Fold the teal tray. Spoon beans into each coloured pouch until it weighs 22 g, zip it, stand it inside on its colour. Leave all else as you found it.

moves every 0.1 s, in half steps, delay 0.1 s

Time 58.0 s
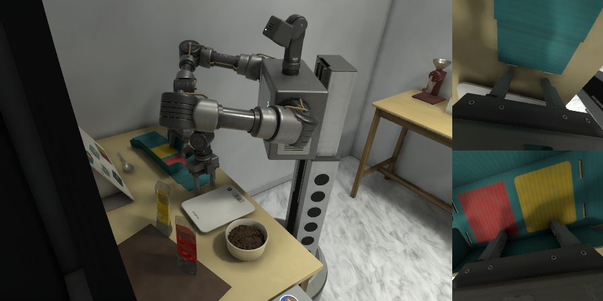C533 R445703560481597486439500579090e457611625 L481703498505600494577500563060e465600453

hold
L488504508
L490502507504498499500
L488500508507500493500
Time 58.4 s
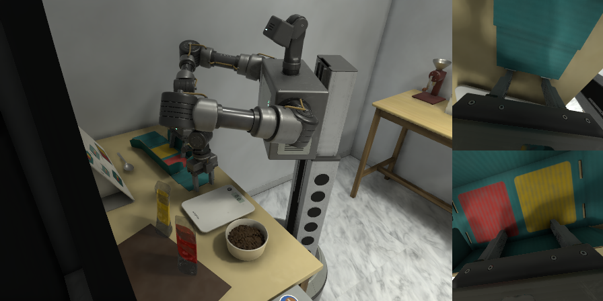C533 R445703560481597486439500579090e457611625 L480704500505600494577500564060e464601455

L488500508510500491500
L487500509510502491500
L487500509509506495500
L485500511507508496500
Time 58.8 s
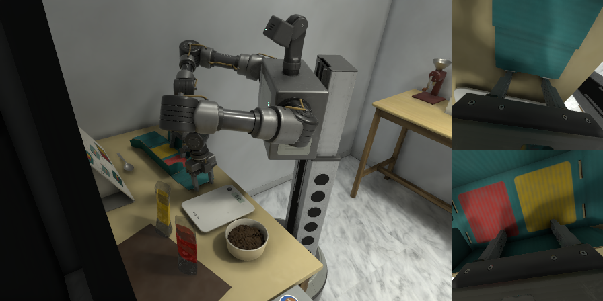C533 R445703560481597486439500579090e457611625 L480703500511599497577493563060e465601451

L485498511507508499500
L487496512506508500500
L488490511
L490484512503504503500
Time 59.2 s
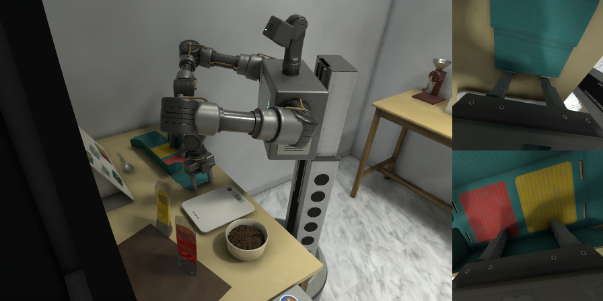C533 R445703560481597486440500580089e457611625 L479703500513599499579490560060e466601449

L485472516501504504500
L482464522500504508500e506458522
L477460529501502513500
L471468534508500517500
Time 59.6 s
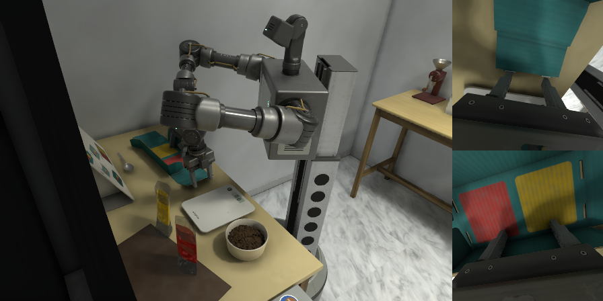C533 R445703560481597486440500580089e457611625 L478697501511599497580493560060e466596451

L470492538524500527500
L470518535538500536500
L473530530538500533500
L475524526529500523500
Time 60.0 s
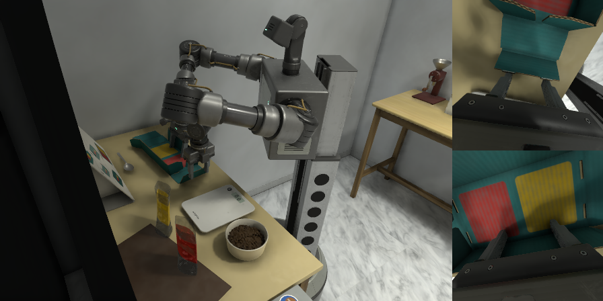C533 R445703560481597486440500580089e457611625 L474694507493599509580500560060e468595449

L478498526
L479474524506502500500
L472460531502502493500
L472460531496506487500
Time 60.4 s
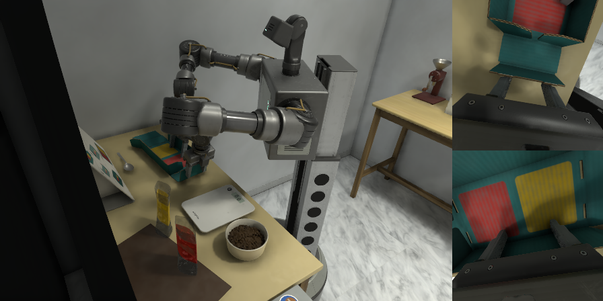C533 R445703560481597486440500580089e457611625 L470694511483596521579501561060e468599445

L470464533492522485500e501462531
L472472531491542487500e500468535
L473480527491562490500
L478488520492572491500
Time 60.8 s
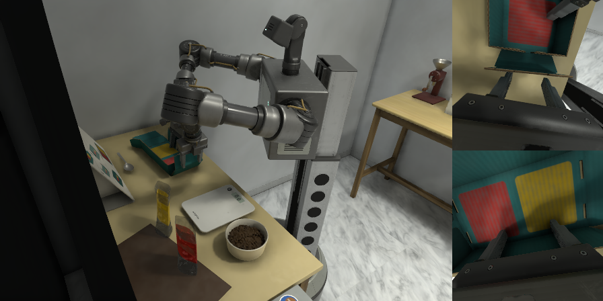C533 R445703560481597486440500580089e457611625 L465687517494598519587496549060e468592449

L484494518496578493500
L488500516502580493500
L489504515509580492500
L491506517513580491500
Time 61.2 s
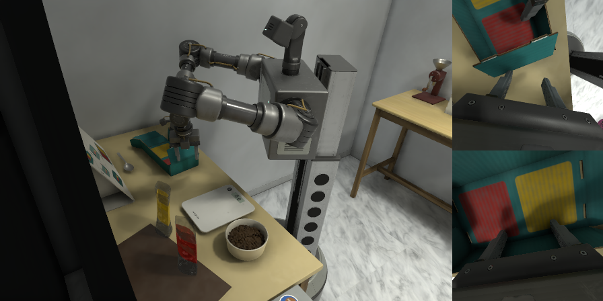C533 R445703560481597486440500580089e457611625 L462685521507599515600493501060e467590455

L493510520519578491500e495508515
L496516525524576491500
L501522531533572489500
L507530531539566483500
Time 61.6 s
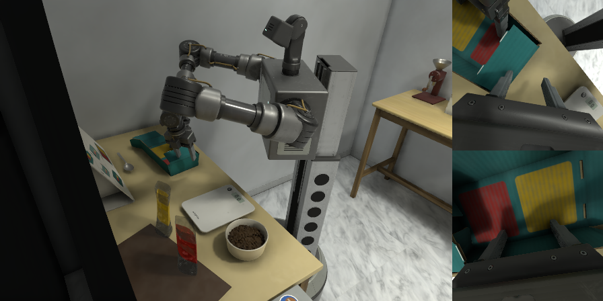C533 R445703560482597486440500580089e457611625 L461685524520596519586492450060e467591457

L510534526538550479500
L513540520532532476500
L515540516527514473500
L514538512522506474500
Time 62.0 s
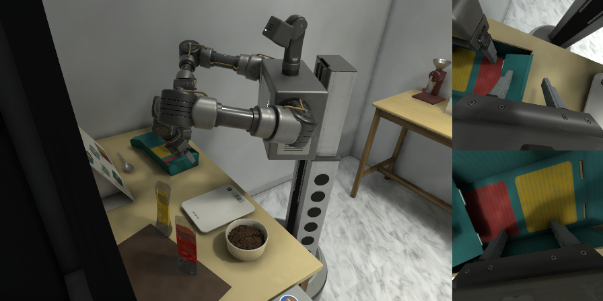C533 R445703560482597486440500580089e457611625 L462690529538587531564500423060e464601456

L508526503512500481500
hold
hold
hold
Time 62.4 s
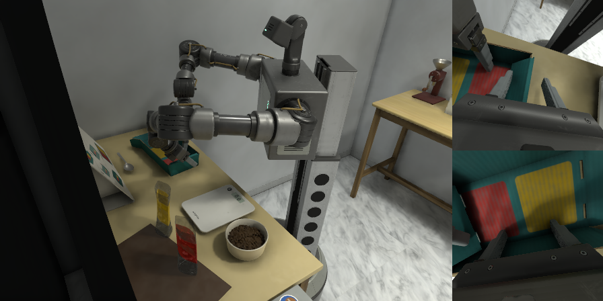C533 R445703560482597486440500580089e457611625 L464695531549578539562501421061e463610454

R496518501 L497512503499500499460
R496510501 L495520507499500499460
R496508501 L494518505499500499460
L499512501499500499463
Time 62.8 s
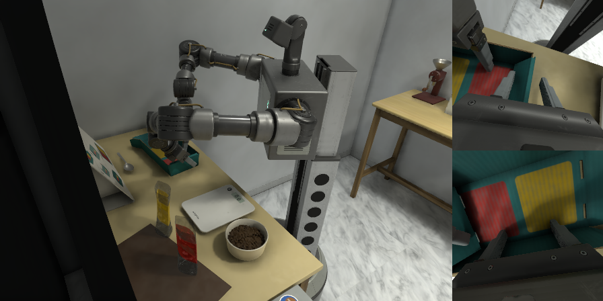C533 R445703560482597486440500580089e457611625 L464696532549578540562501421045e462611455

hold
hold
hold
hold
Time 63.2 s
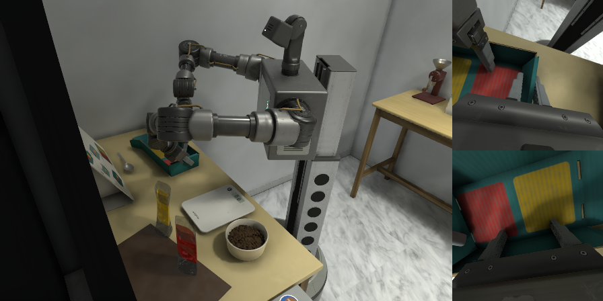C533 R445703560482597486439500580090e457611625 L463697532548578540562502422019e462611455

hold
hold
L500512500
L500518500
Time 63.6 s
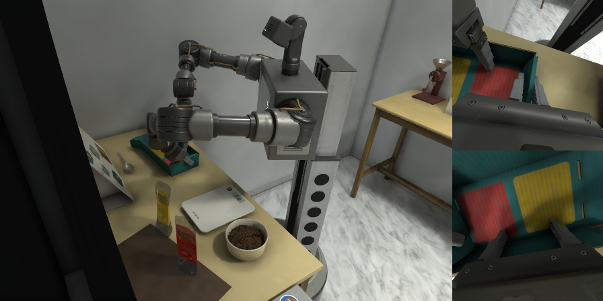C533 R445703560482597486439500580090e457611625 L464697532549578540562501422016e462611455

L499524501
L499530501
L499536501
L497540503
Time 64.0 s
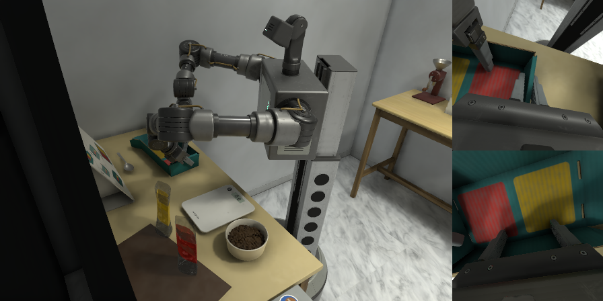C533 R445703560481597486439500580090e457611625 L464697531549577540562502421014e462612455

L497542503
L499544501
L499548501
L500550503
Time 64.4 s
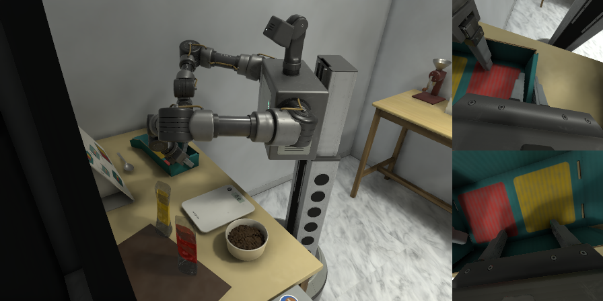C533 R445703560481597486440500580090e457611625 L464699531548578539561501421014e462612456

R493504501500500500500 L493502501500500497500
L494500503502500496500
L496500504503498494504
R501506499501500499500
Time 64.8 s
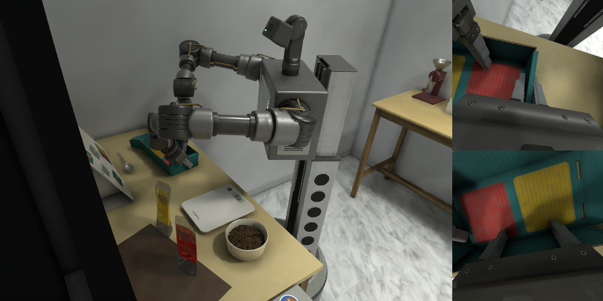C533 R444702560481597485440500580090e457611626 L462700531546581537561501420012e462611457

L503502500503500494504
L503502500503498494490
L503500500
L501498501503498494495
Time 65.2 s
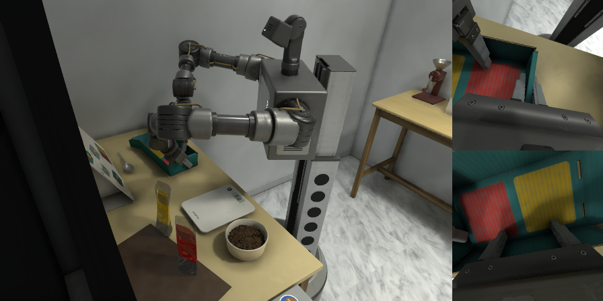C533 R444702560481597486440500580090e457611625 L463700531546581536561501421010e462611457

L501498501503500494495
L500498503503500494495
hold
hold
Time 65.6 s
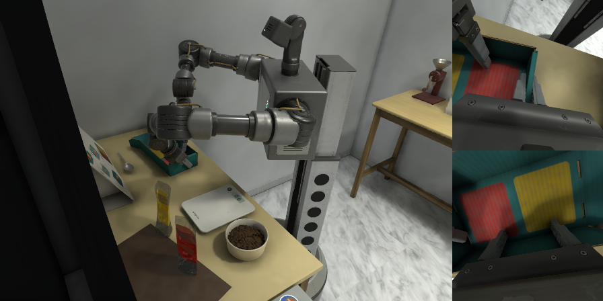C533 R444702560481597486440500580090e457611625 L463700531546581537561501421009e462611457

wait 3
L501504501504500496508
L501512501
L501518501
L501524501
L501530501
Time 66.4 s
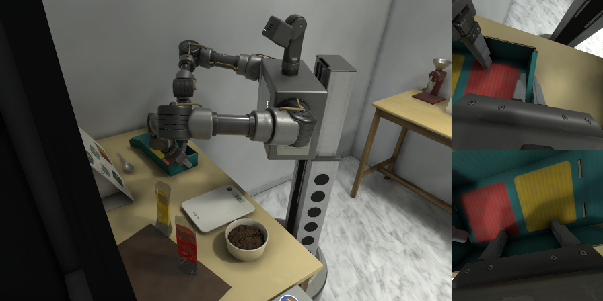C533 R444703560481597486440500580090e457611625 L463700531546581537561501421009e462611457

L501536501
L501534501
hold
hold
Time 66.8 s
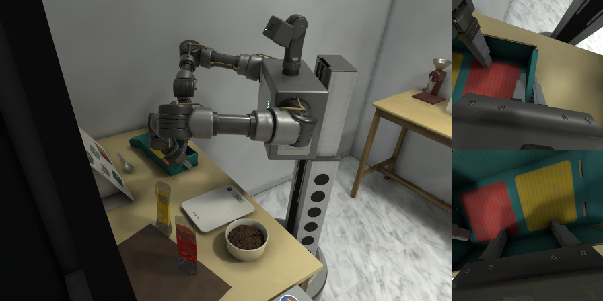C533 R445702560481597486440500580090e457611625 L462701531544583535561501421010e462611458

hold
hold
hold
hold
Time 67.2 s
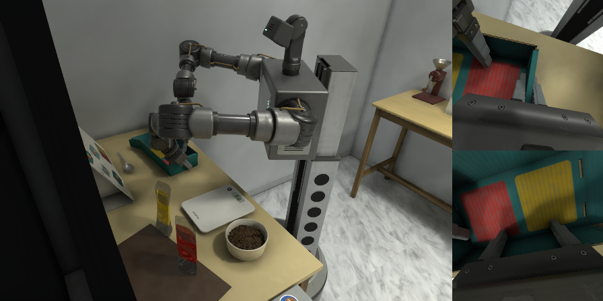C533 R445703560481597486440500580090e457611625 L462701531544583535561502421010e462611458

hold
hold
hold
hold
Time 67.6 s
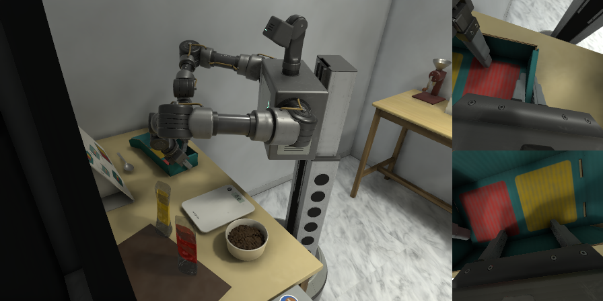C533 R445703560481597486440500580090e457611625 L462701531544583535561501421010e462611458

hold
hold
hold
L504526504508500488510
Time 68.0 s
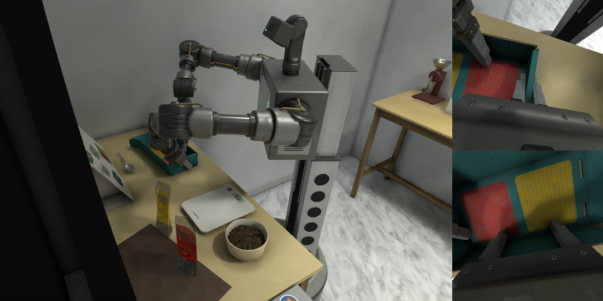C533 R445703560481597486440500580090e457611625 L462701531543583535561501421010e462611458

hold
hold
hold
hold
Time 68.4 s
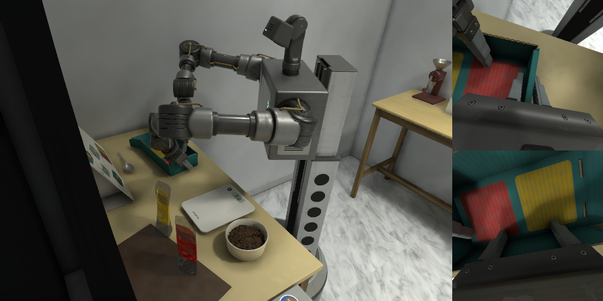C533 R445703560481597486440500580090e457611625 L462702531542583535561502421020e462611458

L507524502508500485492
hold
hold
hold
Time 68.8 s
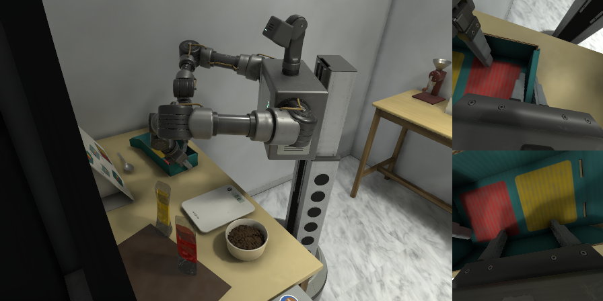C533 R445703560481597486440500580090e457611625 L462702531542583535562502421013e462611458

hold
hold
R497482503500500500470 L504516502505500490487
R497454503 L503510500502500493500
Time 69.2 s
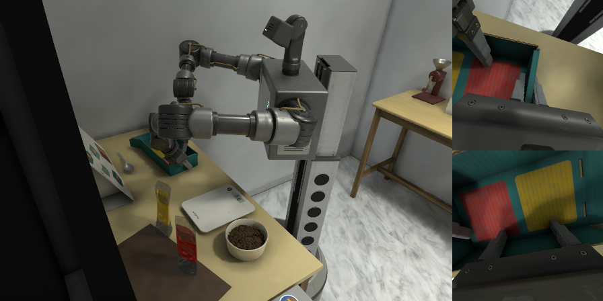C533 R445702560481597486439500580090e457611625 L462702531543583535561502421011e462611458

R496426501 L503508503503498492500
R493416498500502497500 L503506503
R476426489502508493500
R454446479505514487500 L504508499
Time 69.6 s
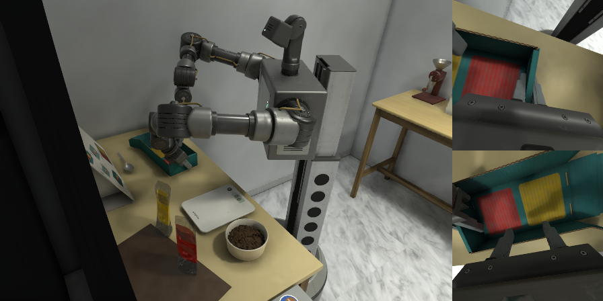C533 R444688560482597486440500580060e458602627 L462701531543584534562500422009e462611458

R428474468508520479500 L516508488
R411492459510526475500e488494400 L528508472
R406504456511530474500e492492369 L539510459503500494500
R406504456514532477500e505486344 L540510452503500494500
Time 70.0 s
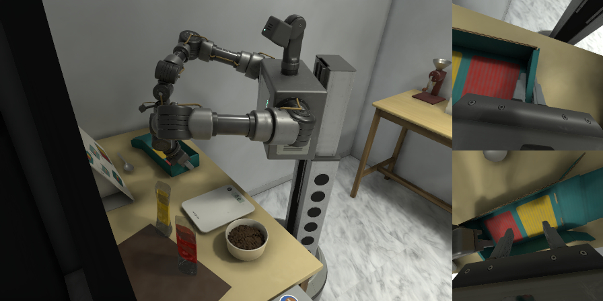C533 R430683554495600493453504588060e458598615 L465701528543583535561501421009e462611456

R417502462512528481500e511504349 L545510451
R434500469509522486500e515524365 L545508451502500493500
R461502481505512493500 L545508451
L543508453502500493500
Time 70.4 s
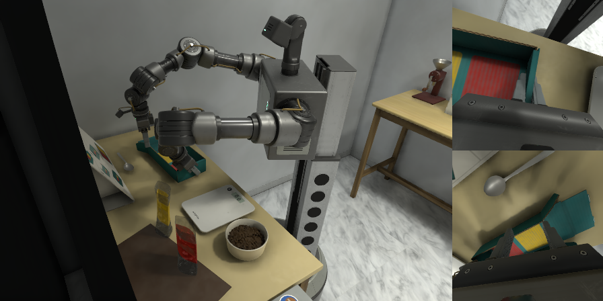C533 R415683546507600500469503595060e459598586 L472701519543583534560501420009e465610447

L545510451
L543508453
L543508453502500493500
L539508457
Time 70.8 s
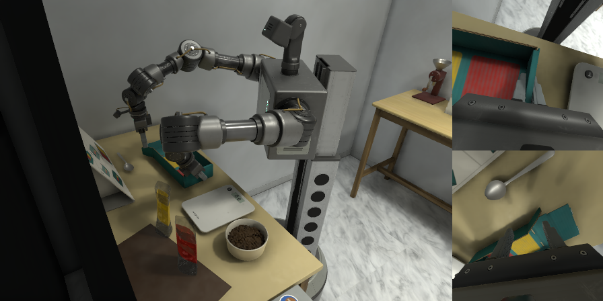C533 R414683546507600500470502595060e460600581 L480701511544583534560501420009e469609437

L530508470
hold
hold
hold
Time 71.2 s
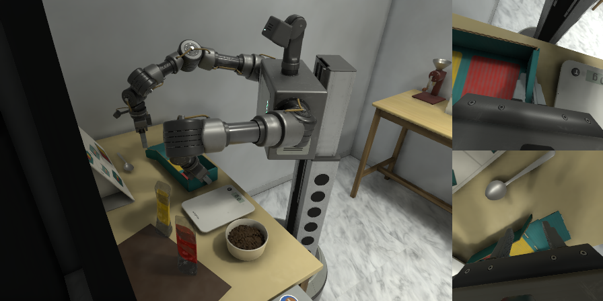C533 R414683546507600500470502595060e460600582 L484701506544583533559501419009e471609432

hold
R496516504
R494536508501502501500
R495562510
R500574506
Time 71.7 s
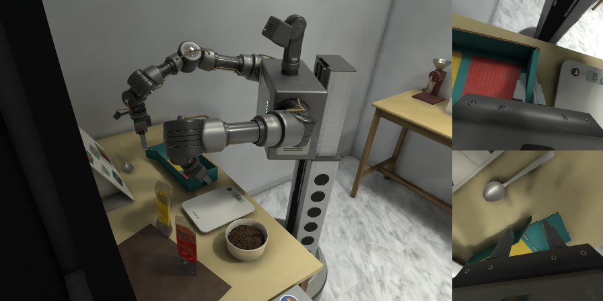C533 R414686547507600501470501596060e459602582 L484701506544583533559501419009e471609432

R501574510
R501558518
R504536531
R511516542
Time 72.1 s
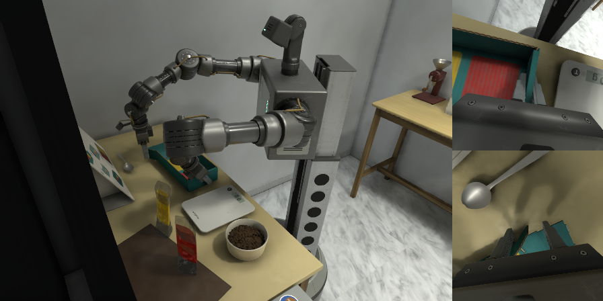C533 R414700549507600501471501596060e457610584 L484701506544583533559501419009e471609432

R516502542
R524500538
R530500530499498501500
R533500524
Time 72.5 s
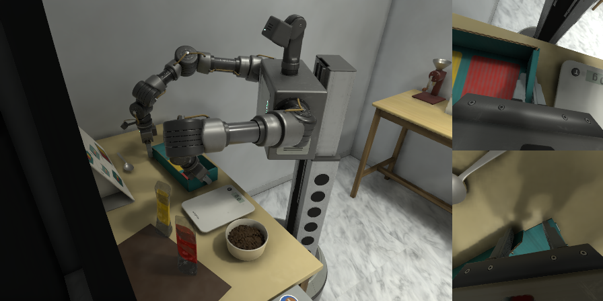C533 R417702557506600501471501596060e455609595 L484701506544583533559501419009e471609432

R535500517499500501500
R536498507
R537498499
R537498490499500501500
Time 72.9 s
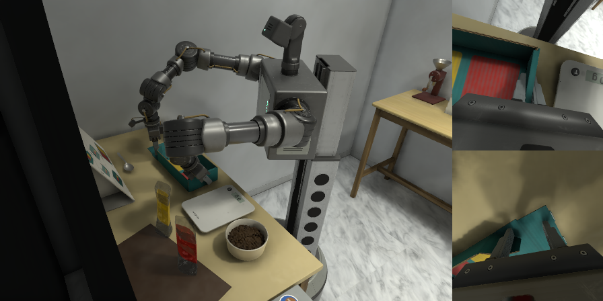C533 R423702561505600500471502596060e455607605 L484701506544583533559501419009e471609432

R536500486
R535500479
R531498466499498501500
R528498456
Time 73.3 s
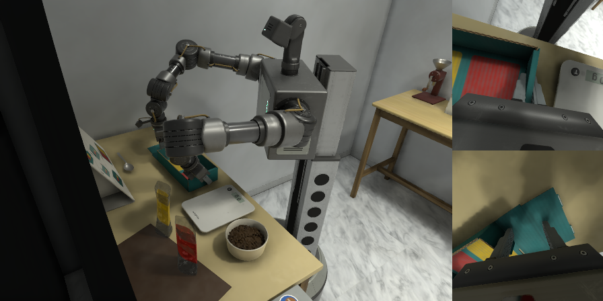C533 R431701558504600499471502596060e455606608 L484701506544583533559501419009e471609432

R517498447499500501500
R505498446
R492498450
R488498454
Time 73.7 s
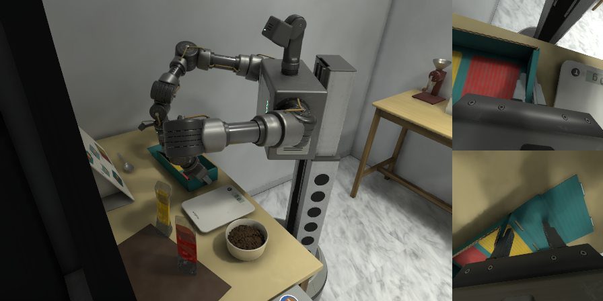C533 R434701549503600498471503596059e455607602 L484701506544583533559501420009e471609432

R492500470
R495498486499500501500 L506508497
R501480504
R503454516
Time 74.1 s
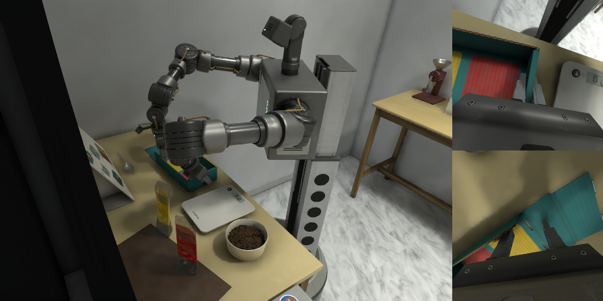C533 R433701544503600498471502596059e456607596 L484701506543583535562501421009e472609431

R507428529
R512418537500498500500e513434545
R523434549501494501500 L504508502
R534458558504490504500
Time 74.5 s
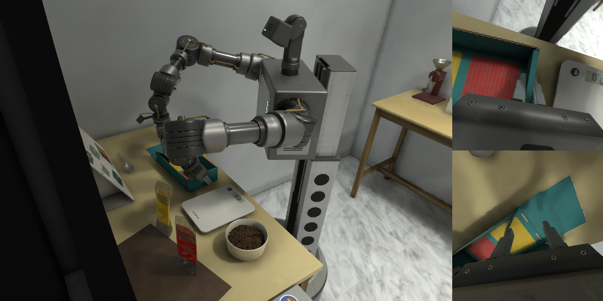C533 R435689548502600498470503595060e457598603 L484701506544584533560500420009e472609432

R549484575507482507500
R558494585508476509500
R565502592509474510500
R564504591509476510500
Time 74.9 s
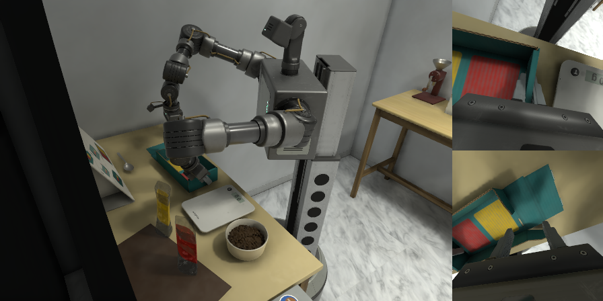C533 R444683562497600501460498591060e460591616 L484701506544584533560500420009e471609432

R554520578510478508500
R541538560507484505500
R521562535504490502500e491534514
R505574514
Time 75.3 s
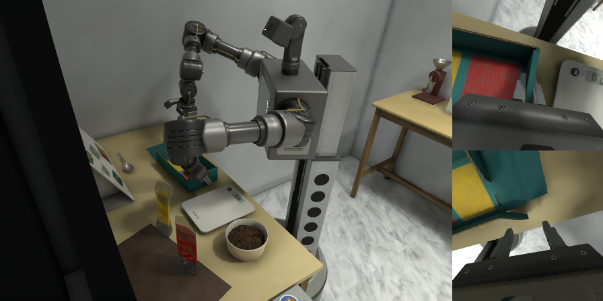C533 R455686578490599506447490584060e462591628 L484701506544584533560500420009e471609432

R487570504
R476552503
R462528502
R455512501
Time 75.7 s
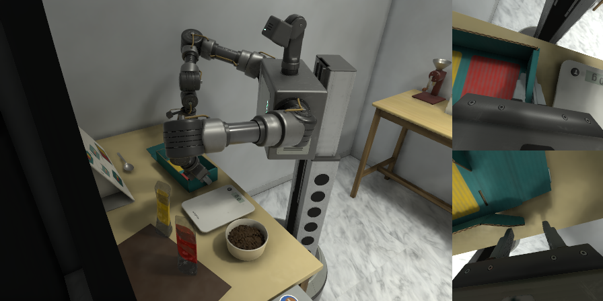C533 R454699580490599506445489583060e459600628 L484701506544584533560500420009e471609432

R452504495
R457502488501500499500
R463500480
R466500474
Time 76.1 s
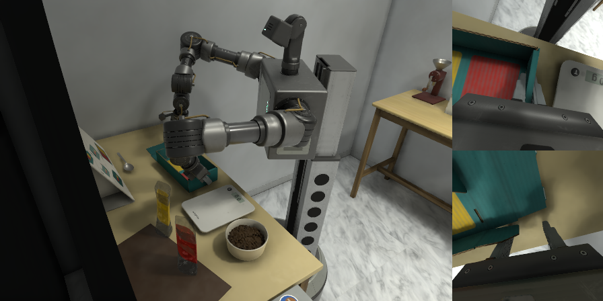C533 R445701579490599507445489583060e458602627 L484701506544584533560500420009e471609432

R473500470501500499500
R480498466
R489498464
R495498462501502499500
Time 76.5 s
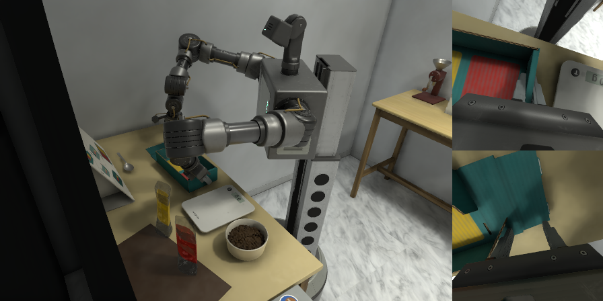C533 R440701574492599508445489583060e457603620 L484701506544584533561500421009e471609432

R503500459
R509498457
R520498457501500499500
R532496460e501492459
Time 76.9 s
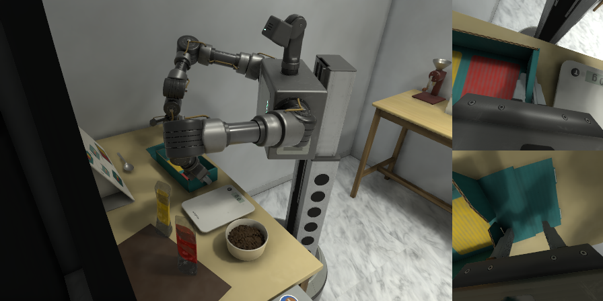C533 R440700566492599508446489583059e456603613 L484701506544584533560500420009e471609432

R544498471503500497500
R549498483
R548500494
R544500498499500499500
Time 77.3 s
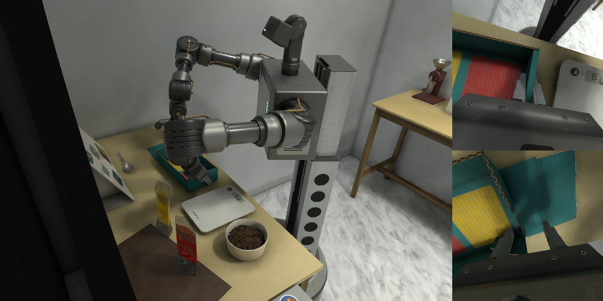C533 R448700560493599510445488583060e456602606 L484701506544584533560500420009e471609432

R528500501
hold
hold
hold
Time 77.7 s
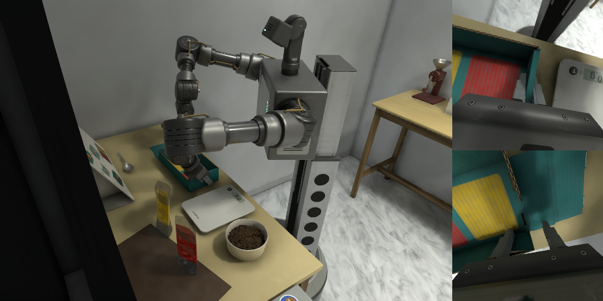C533 R454699560493599509446489583059e456602606 L485702505545584531557500418009e471608433

hold
R500498500
R492480500e507470496
R483460499e514444495
R469434499e520430498
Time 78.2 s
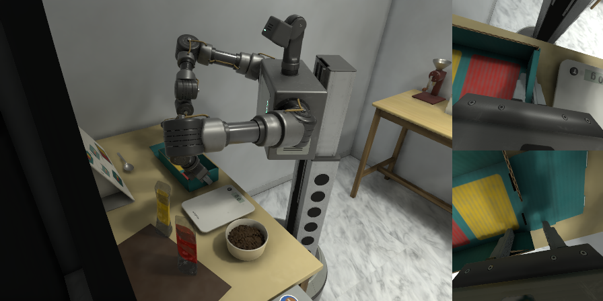C533 R453697560494599509446489583060e457600606 L484701506544583532559500419009e471608432

R462422500500502500500
R457434504499514501500
R457458509497530503500
R454484515496552504500
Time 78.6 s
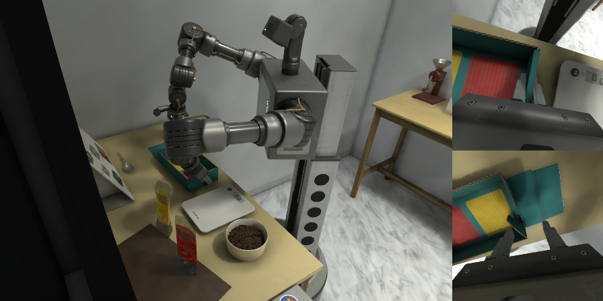C533 R446684560494599509451489586060e460588607 L484701506544583533560500420009e471609432

R451500517496572504500
R449512522493582504500
R448514526494586505500e498510515
R446518530494588505500e499508517
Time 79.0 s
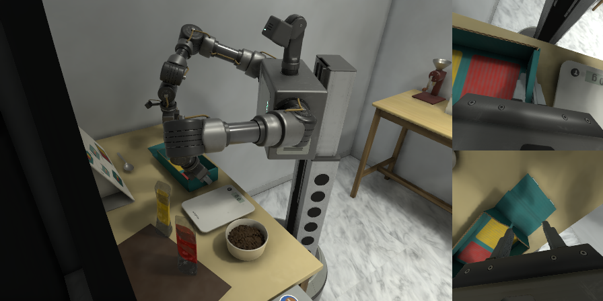C533 R437684564495600508497492600060e459591611 L484701506544583533560500420009e471609432

R444520537494588505500e496518520
R444534551494586505500e491538535
R442544564494580505500
R449554566496572504500
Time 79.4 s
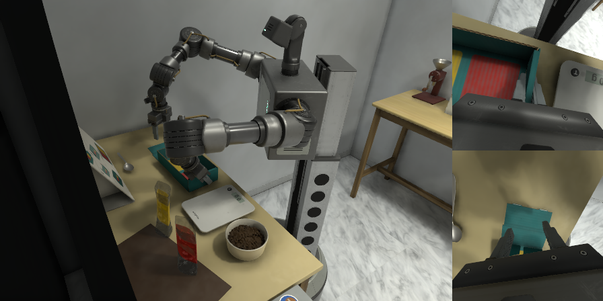C533 R426689572496600506554497584060e459595615 L484701506544583533560500420009e471609432

R456556556496560504500
R473556533499536501500
R488550514499514501500
R497532500
